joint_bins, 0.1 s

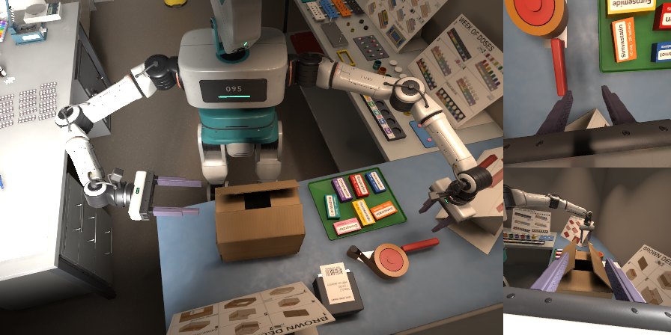R joints 70 61 -71 95 -20 59 -82, 471 -105 306, -1 99 -14, 100 1 0, 76. L joints 101 66 -120 47 -73 78 -94, 458 645 87, 1 0 -100, -95 -31 0, 60. Torso joints 379. Base. Camera 878 54 1086, -54 0 -84, 1 100 -1

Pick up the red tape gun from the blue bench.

128 128 128 128 128 128 128 151 128 128 128 128 128 128 128 120 128 130 128 120
